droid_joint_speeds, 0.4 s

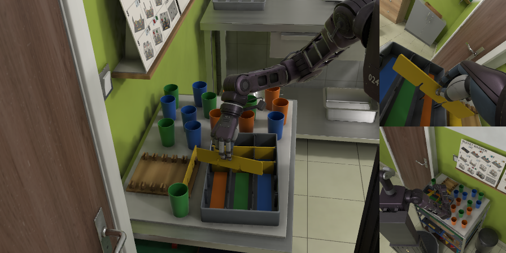R joints -11 40 5 113 65 -62 -31, 396 -245 130, 8 12 -99, 78 62 14, 0, tips 12 36 104, 19 45 105, 5 45 105, -8 32 50, -18 33 45. Torso joints 851. Base. Camera 853 617 934, -30 -76 -58, -91 42 -7

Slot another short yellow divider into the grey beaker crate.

[0.04, 0.10, -0.18, -0.07, 0.39, -0.11, -0.55, 1.00, 0.000, 0.000, 0.000, 0.000, 0.000, 0.000, 0.000, 0.000, 0.000, 0.000, 0.000, 0.000, 0.000, 0.000, 0.000, 0.000, 0.000, 0.000, 0.000]
